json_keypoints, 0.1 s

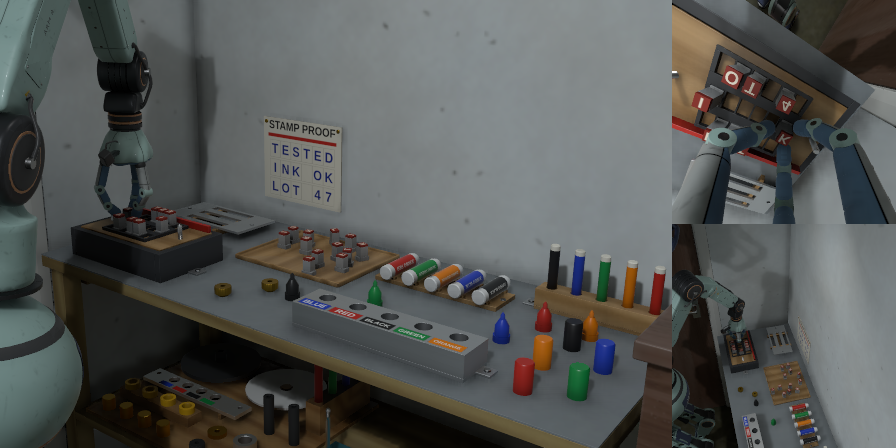R 315 277 85, -2 2 -100, -16 99 2, 25, tips 0 -21 147, 18 11 147, -18 10 147. Base. Camera -409 -1071 517, 65 70 -29, 74 -68 1
{"arm": {"points": [317.0, 275.0, 205.4, 318.4, 255.1, 85.0, 311.1, 299.7, 86.0], "thumb": [0.0, -20.5, 146.8], "index": [18.0, 10.5, 146.9], "middle": [-17.6, 10.3, 146.8]}, "base": [0.0, 0.0, 0.000]}

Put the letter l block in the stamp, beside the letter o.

{"arm": {"points": [316.9, 275.0, 215.4, 318.4, 255.0, 95.0, 311.1, 299.9, 96.0], "thumb": [0.0, -20.5, 147.1], "index": [18.2, 10.5, 146.8], "middle": [-17.0, 10.1, 146.5]}, "base": [-0.1, 0.0, 0.000]}
